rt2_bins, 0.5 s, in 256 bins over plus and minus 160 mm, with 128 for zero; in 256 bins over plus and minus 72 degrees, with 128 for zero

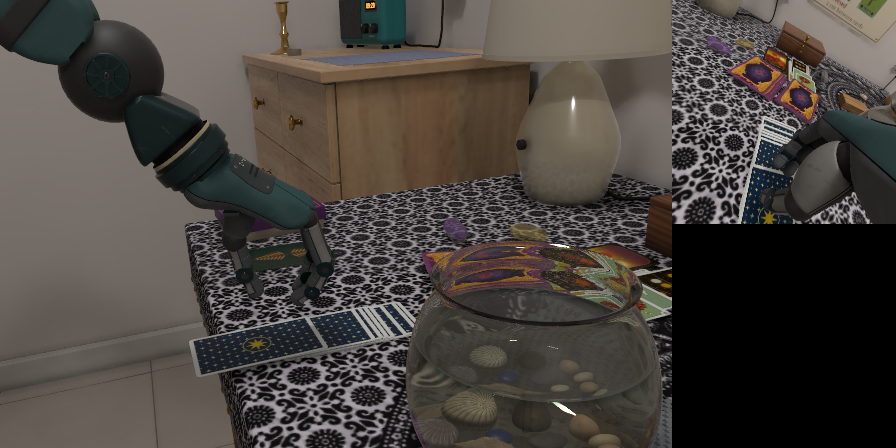R 548 -314 54, 10 16 -98, 64 -76 -6, 26, tips 15 27 124, 21 67 125, 4 68 125. Base. Camera 201 -718 290, 69 65 -32, 67 -74 -6

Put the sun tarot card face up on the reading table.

0 77 148 121 81 101 147 187 128 128 128 128 128 128 128 128 128 128 128 128
